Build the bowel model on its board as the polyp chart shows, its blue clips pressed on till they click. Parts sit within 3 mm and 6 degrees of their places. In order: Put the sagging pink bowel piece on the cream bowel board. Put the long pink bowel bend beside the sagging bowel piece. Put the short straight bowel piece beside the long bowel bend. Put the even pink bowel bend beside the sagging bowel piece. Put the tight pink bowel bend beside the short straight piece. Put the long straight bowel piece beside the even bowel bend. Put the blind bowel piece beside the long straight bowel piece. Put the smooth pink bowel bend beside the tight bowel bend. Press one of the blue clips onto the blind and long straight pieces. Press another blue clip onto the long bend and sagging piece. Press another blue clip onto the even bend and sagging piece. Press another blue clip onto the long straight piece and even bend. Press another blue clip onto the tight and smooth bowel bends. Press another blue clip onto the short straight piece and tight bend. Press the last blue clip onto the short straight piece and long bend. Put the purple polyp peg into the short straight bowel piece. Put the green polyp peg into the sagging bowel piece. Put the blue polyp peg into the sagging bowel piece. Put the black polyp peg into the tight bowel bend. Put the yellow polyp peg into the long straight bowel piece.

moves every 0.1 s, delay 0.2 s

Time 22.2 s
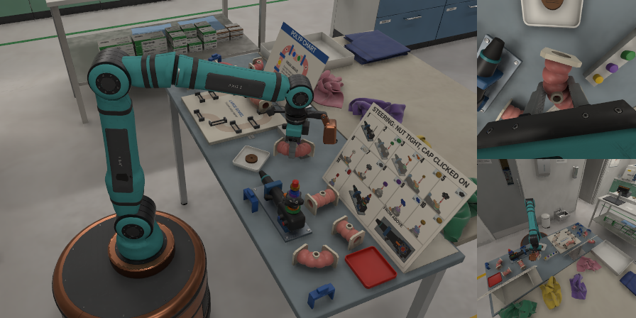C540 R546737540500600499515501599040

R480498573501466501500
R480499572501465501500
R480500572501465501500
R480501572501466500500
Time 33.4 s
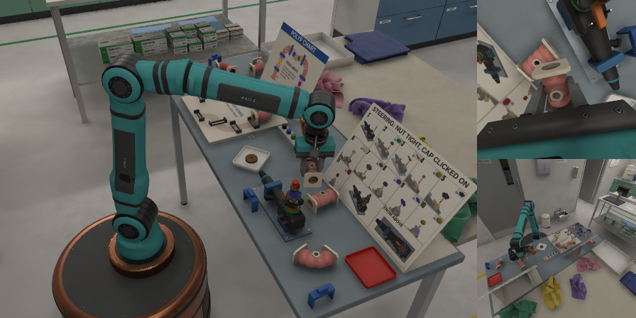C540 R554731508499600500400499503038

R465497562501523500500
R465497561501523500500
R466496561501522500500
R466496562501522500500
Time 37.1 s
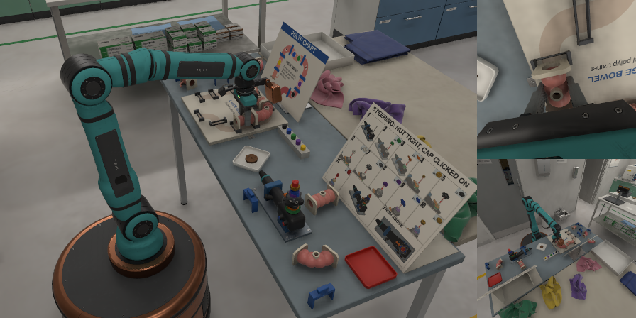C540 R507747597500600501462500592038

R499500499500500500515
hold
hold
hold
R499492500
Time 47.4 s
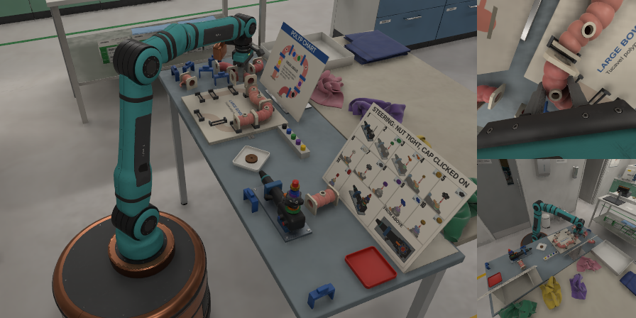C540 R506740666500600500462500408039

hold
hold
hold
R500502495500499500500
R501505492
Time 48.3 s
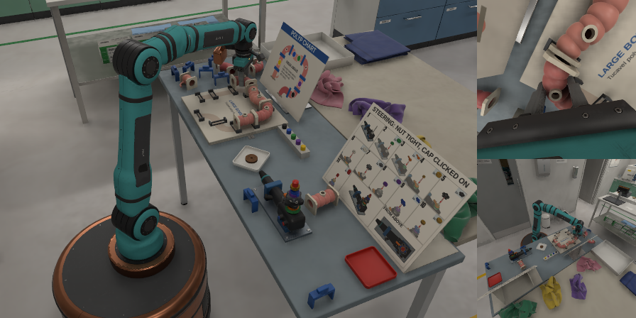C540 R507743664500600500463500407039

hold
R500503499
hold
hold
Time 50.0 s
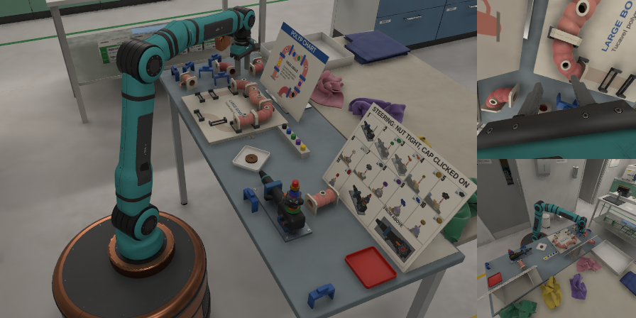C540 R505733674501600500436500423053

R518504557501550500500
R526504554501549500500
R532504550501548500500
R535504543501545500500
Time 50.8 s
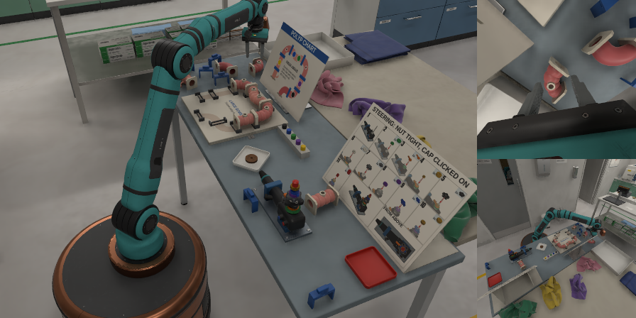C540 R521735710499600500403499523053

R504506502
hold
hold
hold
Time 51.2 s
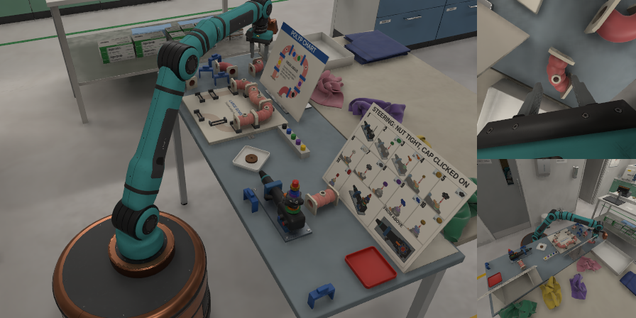C540 R525738713500600500407500537053

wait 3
R500498498
hold
hold
R500506498
R500515499
R500524499
R500527499
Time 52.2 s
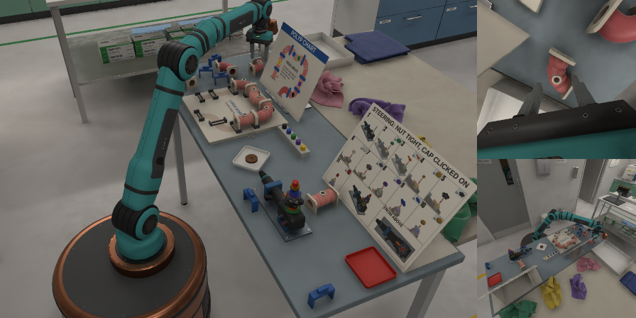C540 R525741713500600500407500537053

R500525498
R500519498
R500511498
hold
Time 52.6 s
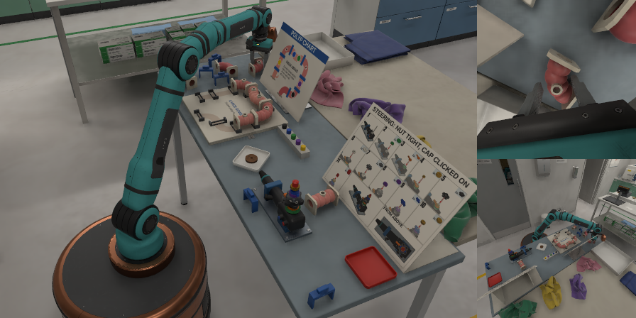C540 R525749713500600500407500537053

hold
hold
R499499499500500500460
R499499499500500500460
R500499499500500500460
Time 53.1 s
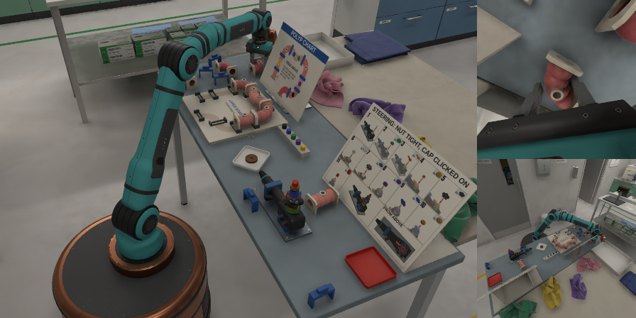C540 R525751713500600500407500537053

R500498499501500500490
R500497499501500500490
R500488499500500500490
R498477497500501500500
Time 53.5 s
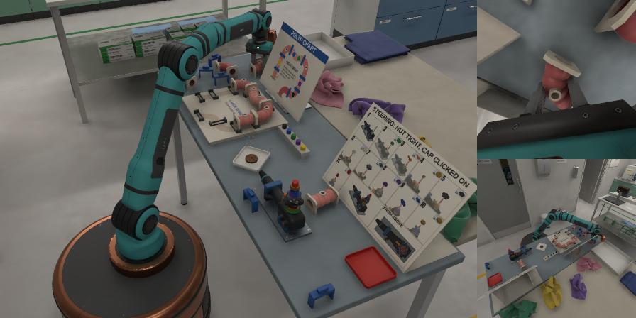C540 R525751713500600500407500537039

R491464490500505500500
R482457481500509500500
R472457470500514500500
R465463461500518500500
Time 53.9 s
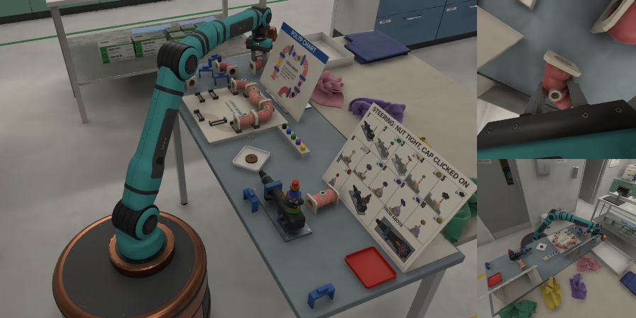C540 R524746712500600500408500538039

R462473454500521500500
R462480450500523500500
R464486447500523500500
R466490445500523501500
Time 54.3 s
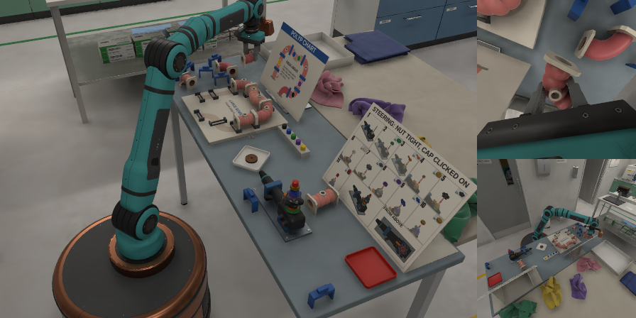C540 R513733701500600500417500555039

R470491442500523501500
R473492441500523500500
R477492439499523500500
R480493438499523500500
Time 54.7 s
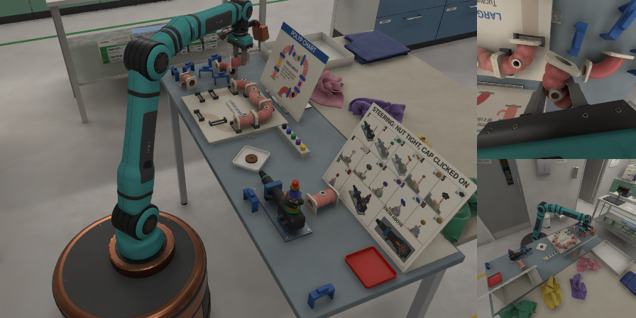C540 R501729680500600500438500578039

R485494437499523500500
R488496437500522500500
R491497436500522500500
R492498436499523500500
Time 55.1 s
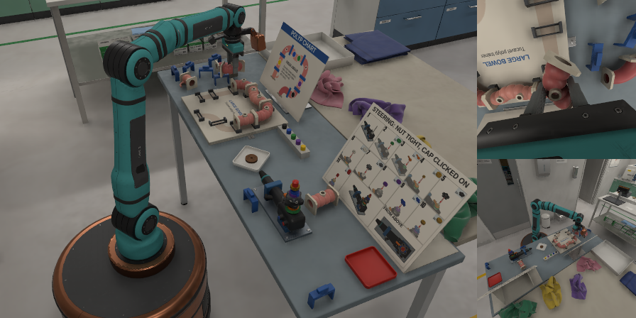C540 R495728662500600500459500591039

R494499435499523500500
R495499436499523500500
R496499435499523500500
R496498436499523500500
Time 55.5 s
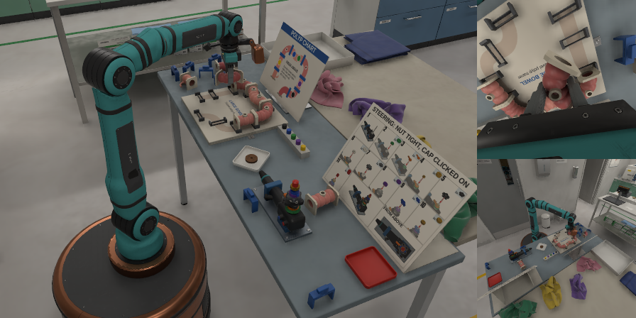C540 R492727640500600500485500599039

R494499436499523500500
R492499436500522500500
R490503436499522500500
R489508439499522500500
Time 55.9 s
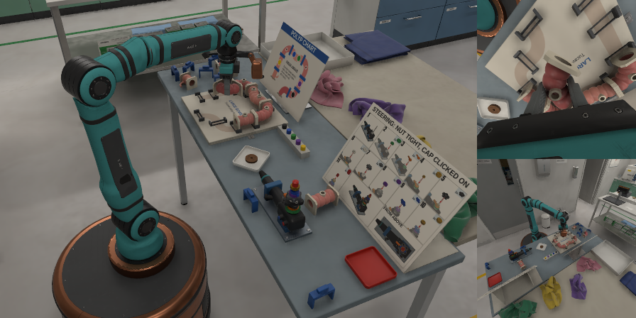C540 R491728616499600500516500599039

R490520450499518500500
R491529463499513499500
R495532478499507499500
R497527489
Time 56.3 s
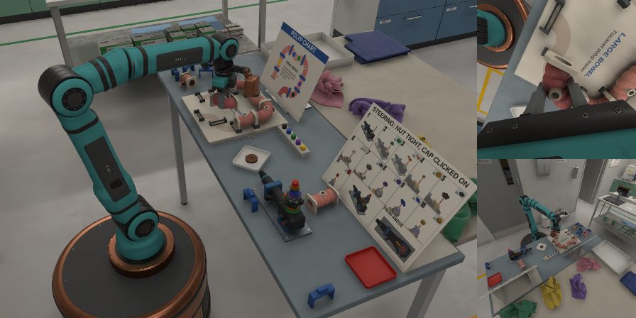C540 R488730598499600500537500593039

R499516496500501500500
R499507499
hold
hold
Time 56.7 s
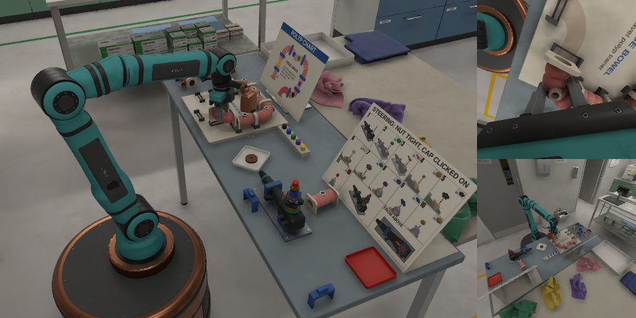C540 R486741592499600500543501590039

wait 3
R499499500
hold
hold
R502503502500501500500
R505506504
R505510504500501499500
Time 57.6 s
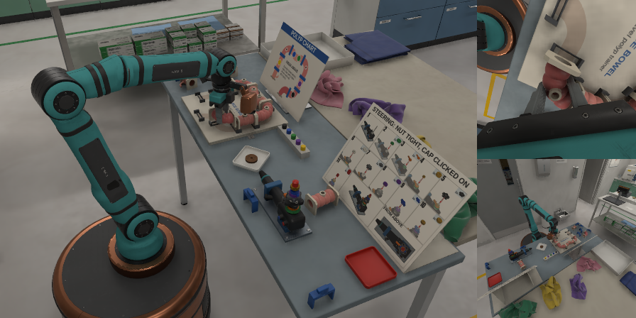C540 R486741592499600500543501590039

R504512502500501499500
R501512501
R500511500
R499508500
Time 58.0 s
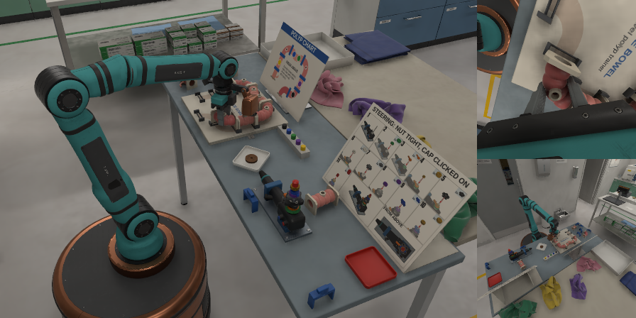C540 R488745594500600500545500589039

hold
hold
R499500500500500500514
hold
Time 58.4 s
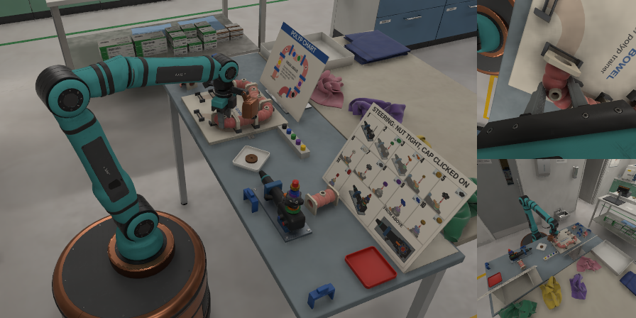C540 R488747594500600500545500589039

hold
hold
R500497499
R500488499
R500475498
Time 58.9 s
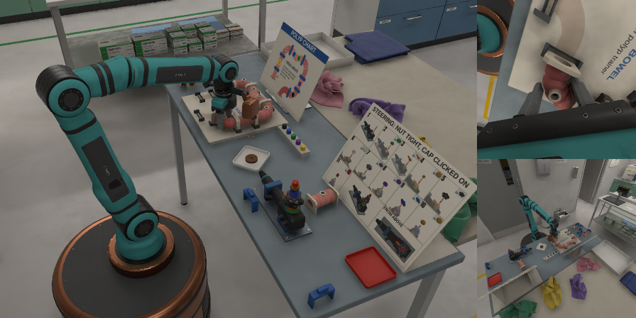C540 R488747594499600500545500589053

R504461493500498500500
R510454484499496500500
R521460470497491499500
R531472456496488499500
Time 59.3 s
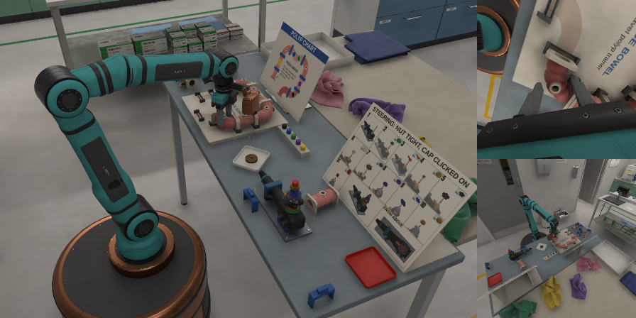C540 R489741593500600500544500590053

R538487447495485499500
R541496442495484499500
R542501441494483498500
R542502440494483498500
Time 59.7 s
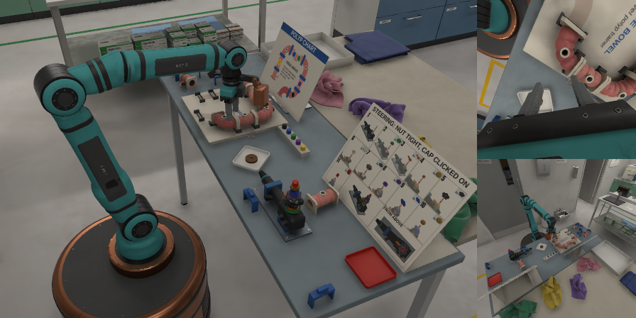C540 R498730581501600497533503594053

R542502441494483497500
R543503441495484497500
R542503441495484497500
R543503441495484496500
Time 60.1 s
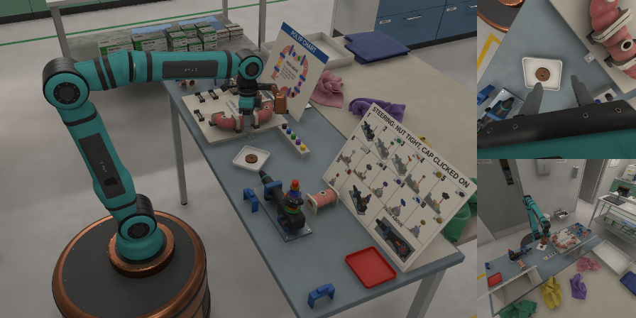C540 R512730562504600491514508599053

R543503441495483496500
R543503442495483496500
R543503442495483496500
R543503442495483496500
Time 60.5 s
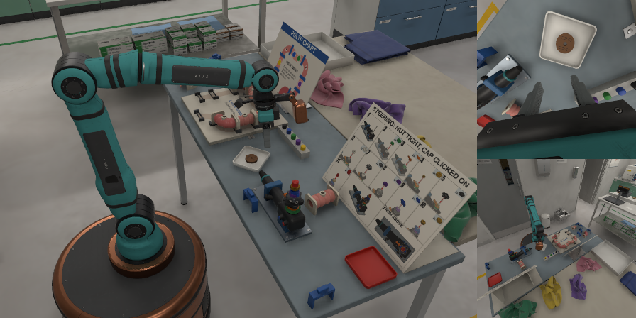C540 R527732542509599488495512599053

R543503442495483495500
R542503442495483495500
R542503442496484495500
R542503443496484495500
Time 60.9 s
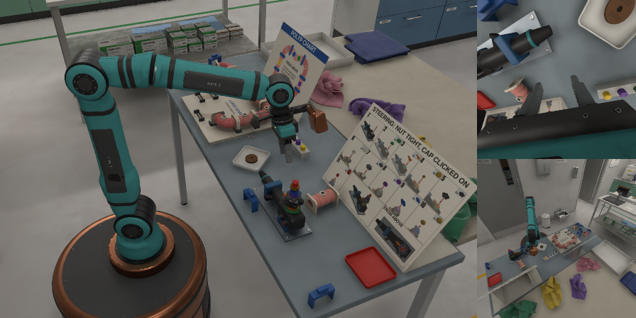C540 R544733520517598486474518595053

R540505447497485495500
R535507453497486496500
R524513467498491497500
R513517482498495498500
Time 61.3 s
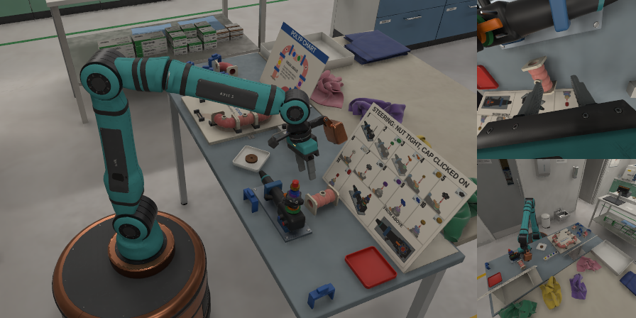C540 R559734502524596486458523588053

R504514494
hold
hold
hold
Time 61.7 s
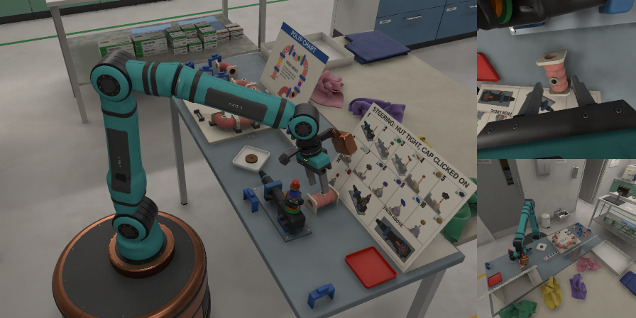C540 R564739495527595486453526584053

hold
R501506499
R503513498
R505520496
R505522496
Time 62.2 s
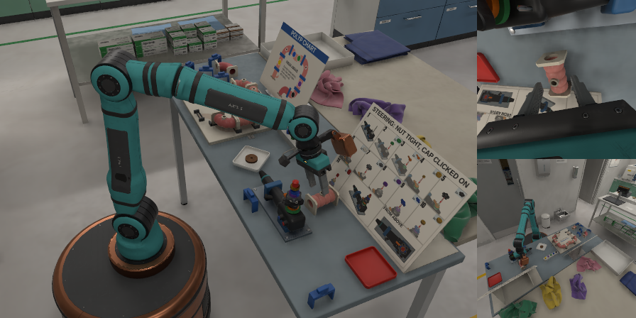C540 R564740495527595486453526584053

R504520497
R503516498
R502509499
hold
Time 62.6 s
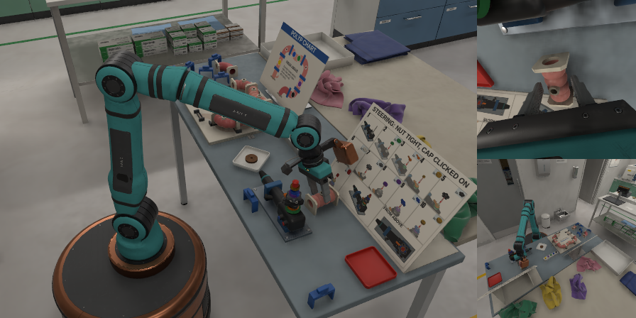C540 R566748494527595486453526584053

hold
hold
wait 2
R499499500500500500460
R499499500500500500460
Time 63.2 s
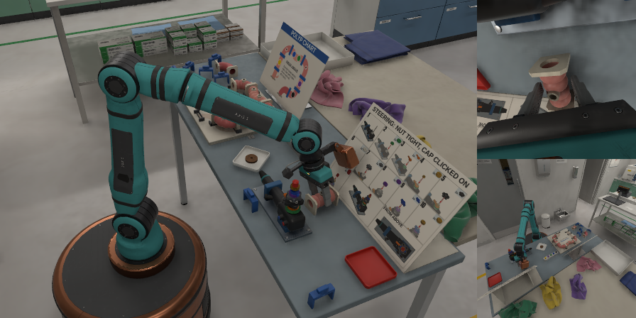C540 R567750494527595486453526584053

R499499500500500500460
R498499500500500500490
R498493500500500500490
R498482500500500500490
R495472509
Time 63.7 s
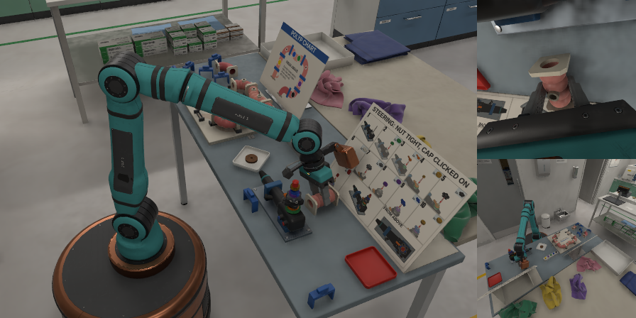C540 R567750494527595486453526584042

R487468524
R478472541500501500500
R472478553
R469485559
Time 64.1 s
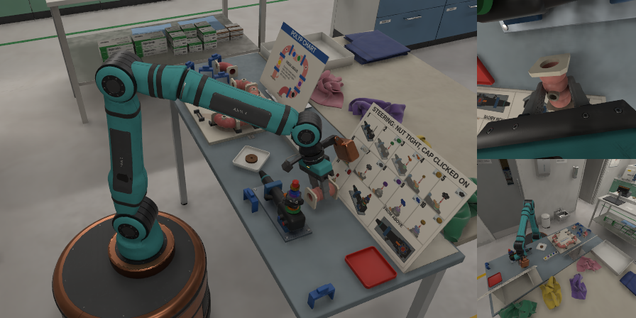C540 R566744496527595486453526584042

R468489562501501500500
R468490563
R468490563501502500500
R468489563
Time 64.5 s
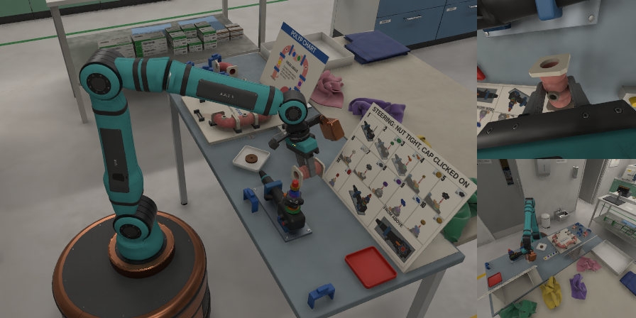C540 R556738515527595485454526585042

R467490563
R467490563501501500500
R467490563
R467490563501501500500
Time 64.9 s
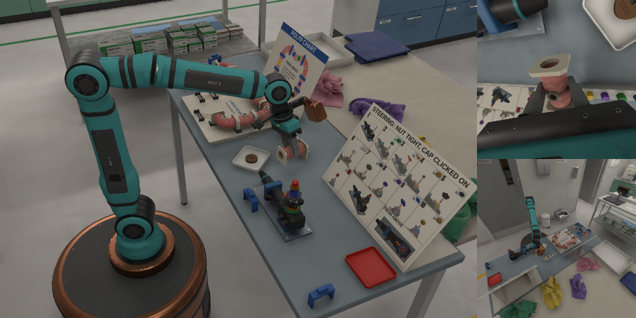C540 R544734539527595485456526586042

R468490563500501500500
R468490563
R468490563501501500500
R468490563501501501500
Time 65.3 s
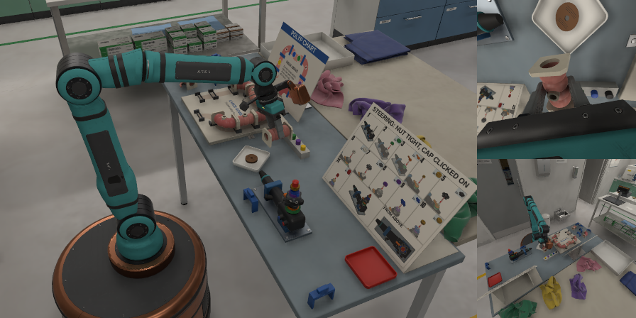C540 R534731558527595484457527586042

R468490563501502501500
R468491563
R468493563
R468495563501501500500
